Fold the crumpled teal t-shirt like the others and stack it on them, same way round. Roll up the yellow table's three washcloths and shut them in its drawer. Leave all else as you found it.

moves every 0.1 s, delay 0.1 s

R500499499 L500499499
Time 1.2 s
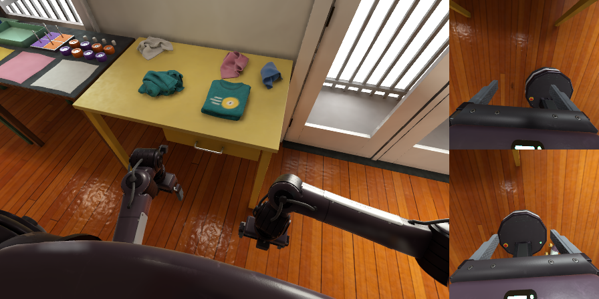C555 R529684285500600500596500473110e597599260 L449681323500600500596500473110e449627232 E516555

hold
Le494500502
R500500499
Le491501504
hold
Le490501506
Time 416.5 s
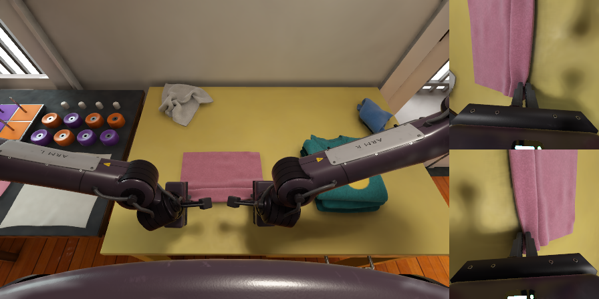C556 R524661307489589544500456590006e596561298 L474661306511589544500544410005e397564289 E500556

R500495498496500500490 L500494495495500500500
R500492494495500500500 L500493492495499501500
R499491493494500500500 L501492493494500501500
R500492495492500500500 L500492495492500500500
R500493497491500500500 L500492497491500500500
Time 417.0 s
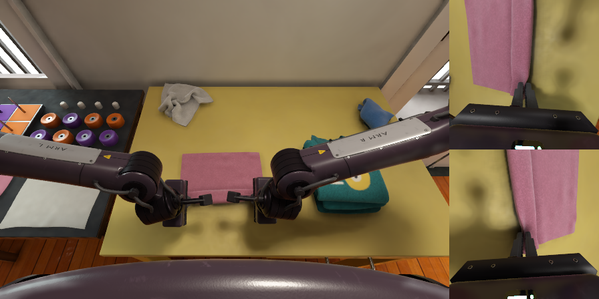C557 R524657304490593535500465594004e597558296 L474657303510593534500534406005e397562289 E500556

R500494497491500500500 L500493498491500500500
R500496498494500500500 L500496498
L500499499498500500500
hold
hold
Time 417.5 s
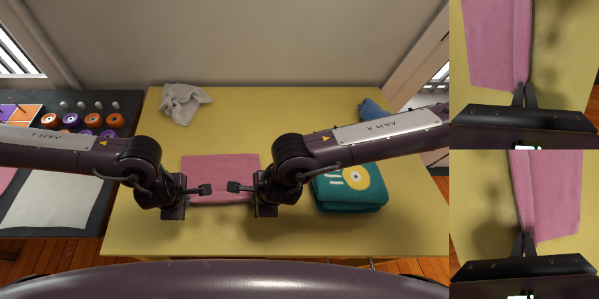C557 R524655304490596525500475597004e598556296 L474655302511596524500524403005e397560289 E500556

R500498500494500500500 L500498500494500500500
R500496500488500500500 L500496501488500500500
R500495501485500500500 L500495502485500501500
R500495501485500500500 L500495502485500501500
R500495500485500500500e494493504 L500495502485500500500
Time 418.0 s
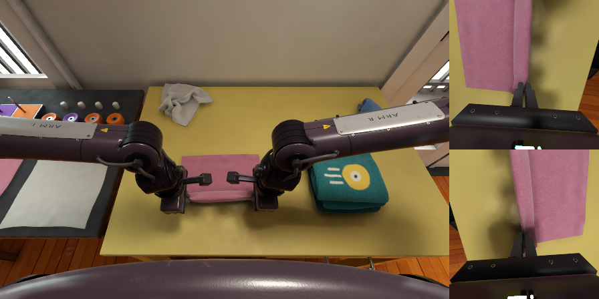C557 R524654304490599508500492600004e598554296 L474654303510599507500507400004e399558290 E500556

R500495500485500500500e494495505 L500495501486500500500
R500497502486500500500 L500497502486500500500
R500499503486500500500 L500499504486500500500
R500500504487500500500 L500501504487500500500
R500500505487500500500 L500501504487500500500e515500510
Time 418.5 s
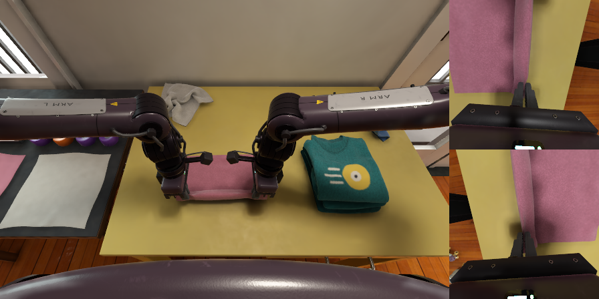C557 R524652306490598481500520598004e594553298 L474652305510598480500480402004e403558294 E500556

R500500504487499500500 L500500504487500500500e519495513
R501500504487500500500 L500499504487500500500e521492513
R501500504487500500500 L501499505487500500500e525491514
R500500504488500500500 L501500504488500500500e525493513
R500500502493500500500 L500499503493500500500
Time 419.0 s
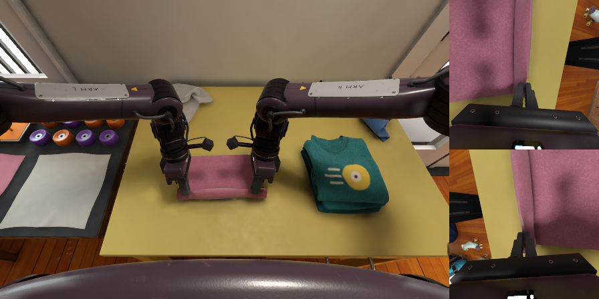C557 R524653308490591459500541591004e587555301 L474653307510591459500459409004e412555299 E500556

hold
hold
hold
R500499499
R500500500499500500500 L500500500499500500500
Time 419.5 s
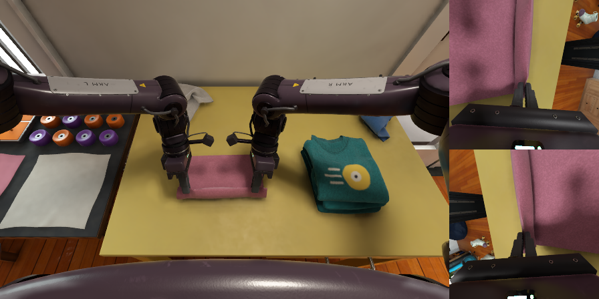C557 R524652309490588454500546589004e584555302 L474652308510588453500453412004e415554300 E500556

R500500503495500499500e483497507 L500501502495500500500
R500500506490500499500e472495509 L500501505491500500500e526501510
R500500508488500500500e467499509 L499501507489500500500e534498512
R500501508489500500500e464501508 L500500508489500500500e537500510
R500501507492500500500e467501506 L500501507492500500500e532503508
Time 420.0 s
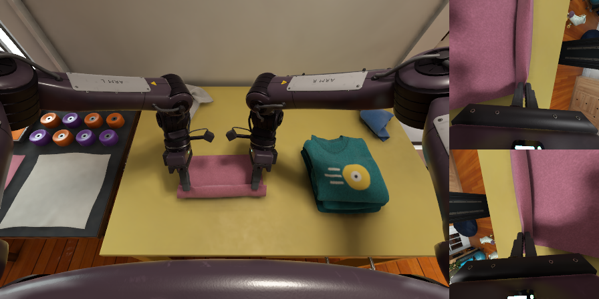C557 R524653312490582443500557582004e575554305 L474653310510582443500443418004e424553303 E500556

R500502507494500500500e469504504 L500503506494500500500e530506506
R501504506495500500500e469505503 L500504506495500500500e531507505
R500504506496500500500e471505501 L500504507497500500500e529505503
R500503506499500500500e480503500 L500503506
R500503504502500500500e492502501 L500504504501500500500
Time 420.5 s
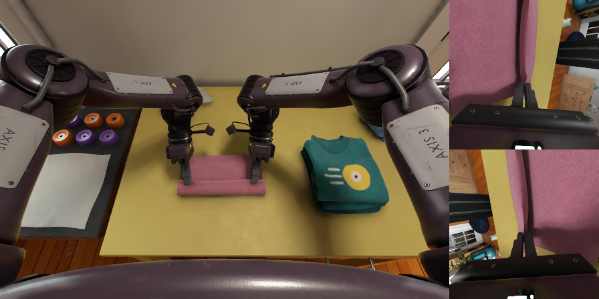C557 R524655317490574434500567575004e559556307 L474655316511574434500434425004e439555306 E500556

R500503503e495502499 L500504503502500500500
R501503502502500500500e495503500 L500503502502500500500
hold
R501500499
hold
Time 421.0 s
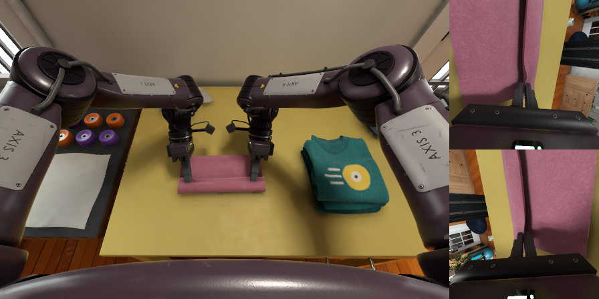C557 R524656319490576436500564577004e559556307 L474657318511576436500436423004e439556306 E500556

hold
R500499498
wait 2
L500499497
hold
R500499497
hold
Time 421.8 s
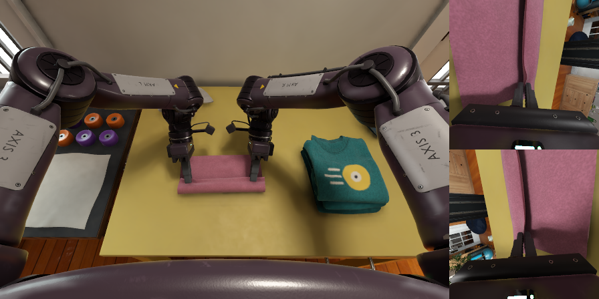C557 R524656319490576436500564577004e559556307 L474657318511576436500436423004e439556306 E500556

hold
hold
R502502497503500500500 L500501498504500501500
R502504498507500500510 L500503499508500501510
R501502498509501500504 L499502499508500500504
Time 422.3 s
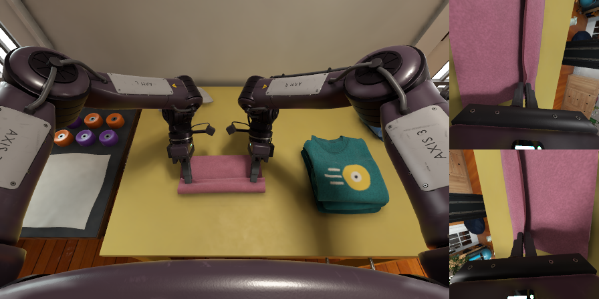C557 R524657318490578439500562579004e561556306 L474657317510579439500439421004e437556306 E500556

R500500499508501500508 L500500498507500500508
R500499499507500500500 L500499499507500500500
R500499499507499500500 L500499499508500500500
R500500500510500500505 L500500499510500500508
R501500499512500500512 L500500500512500500512
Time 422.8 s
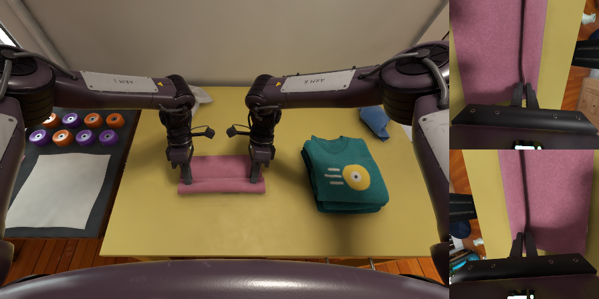C557 R524658319490588454500547588015e574553305 L474658318510588454500453412015e425553303 E500556

R500500499513500500500 L500500500514500500500
R500500500514500500503 L500500500514500500503
R500500501514500500500 L500500500514500500500
R500500500514500500500 L500500500513500500500
R500497499512500500500 L500498500512500499500
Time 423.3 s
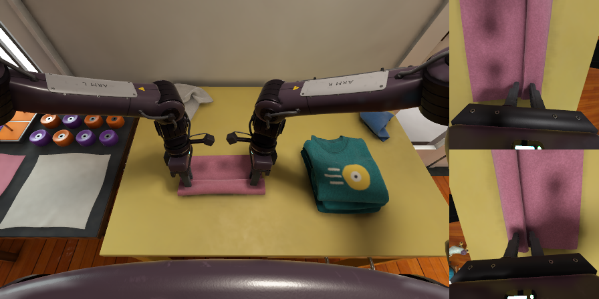C557 R524658319490597478500522597021e585550302 L474658318510597478500478403022e414550300 E500556

R500495499511500501504 L500495499511500500504
R500494499510500501500 L501494498510500500500e493492496
R500494498510500500504 L501493498510500500504
R500492495511500500500 L500492495511500500500
R500490492512500500503 L499490492512500500503
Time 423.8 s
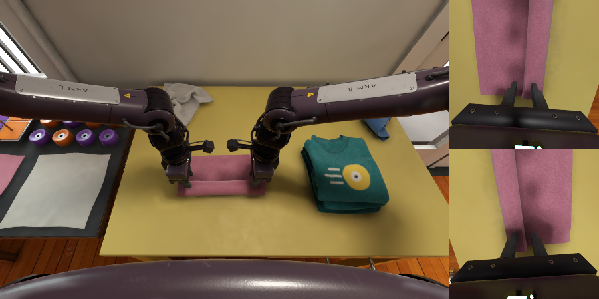C557 R524655319489599498500502600029e591547299 L474655318510599498500498400030e408546296 E500556

R500489491513500500500e508491495 L500489491513500500500
R500490491512500500500 L500490491512500500500
R501494490510500500500 L500495490510500500500
R501500489508500500500 L500500490508500500500
R500503490507500500500 L500502489507500500500
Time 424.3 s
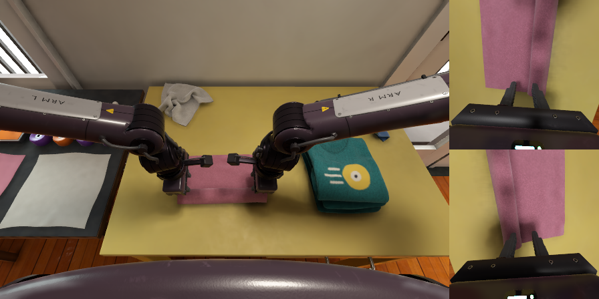C557 R524651315489598517500482598032e595544297 L474651314510598518500518402033e404545294 E500556

R500502490506500500500 L500502490506500500500
R500500493 L500501493
L500500497501500500500
R500500499
hold
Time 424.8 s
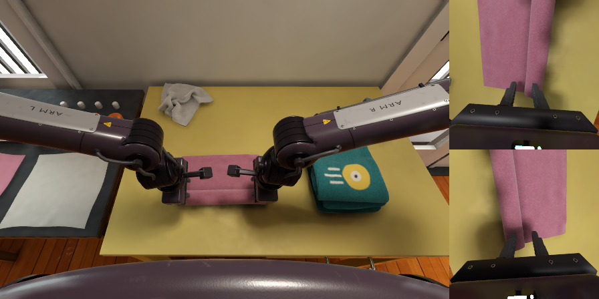C557 R524652311489597524500476597032e595545297 L474652310510596524500524403033e403546293 E500556

hold
hold
hold
R500500500 L500499500
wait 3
R499499512497500500500 L501499511497500500500
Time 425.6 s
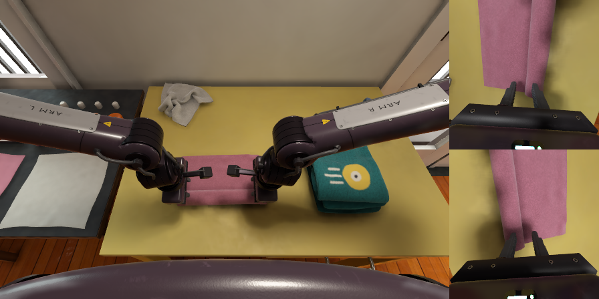C557 R524652312489597524500476597032e595545297 L474652311510596524500524403033e403546293 E500556

R499498525494500499500 L502499523494500500500
R498498530493500499500e491496504 L503499528492500500500e510496507
R498498530493500500500e489496505 L503498527492501500500e513496508
R498498529493500500500 L502497527493501500500e512497507
R498498528493500500500 L502499526493500500500
